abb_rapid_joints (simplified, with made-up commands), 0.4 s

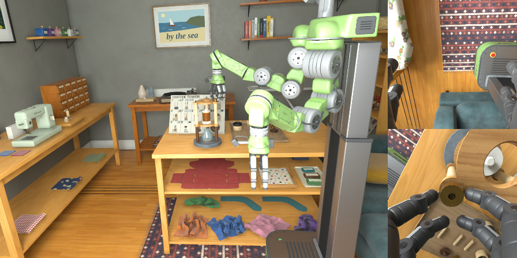R joints 22 11 89 16 111 157 141, 515 -383 312, 1 0 -100, 63 -77 1, 31, tips 18 -24 146, 18 23 147, -18 12 143, -18 -12 143. L joints 48 -25 85 58 75 -164 117, 325 475 218, 1 0 -100, 0 -100 0, 126, tips 18 74 147, 18 -74 147, -18 -74 147, -18 74 147. Torso joints 750. Base. Camera 393 1386 685, 15 -94 -31, -99 -14 -5
T_ROB_R: MoveAbsJ [21.8,10.7,89.4,16.1,111.3,157.3,140.6], v10, fine, tool0;
T_ROB_R: g_MoveTo 31.1;
T_ROB_R: Set_thumb [18.0,-24.2,146.1];
T_ROB_R: Set_index [18.4,22.9,146.7];
T_ROB_R: Set_middle [-18.4,12.5,143.0];
T_ROB_R: Set_ring [-18.4,-11.7,142.9];
T_ROB_L: MoveAbsJ [47.9,-24.6,84.9,57.8,74.6,-164.4,116.8], v10, fine, tool0;
T_ROB_L: g_MoveTo 126.1;
T_ROB_L: Set_thumb [18.4,74.0,146.6];
T_ROB_L: Set_index [18.4,-74.1,146.5];
T_ROB_L: Set_middle [-18.4,-74.1,146.5];
T_ROB_L: Set_ring [-18.4,74.1,146.5];
Set_torso [749.7];
Set_base [0.0,0.0,0.0];

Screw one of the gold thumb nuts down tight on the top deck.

T_ROB_R: MoveAbsJ [22.0,15.9,85.7,13.0,115.5,153.1,90.1], v60, fine, tool0;
T_ROB_R: g_MoveTo 33.7;
T_ROB_R: Set_thumb [18.0,-25.0,147.0];
T_ROB_R: Set_index [18.4,25.5,146.7];
T_ROB_R: Set_middle [-18.4,23.6,146.6];
T_ROB_R: Set_ring [-18.4,-24.3,146.1];
T_ROB_L: MoveAbsJ [48.0,-24.7,84.9,57.8,74.5,-164.3,116.6], v10, fine, tool0;
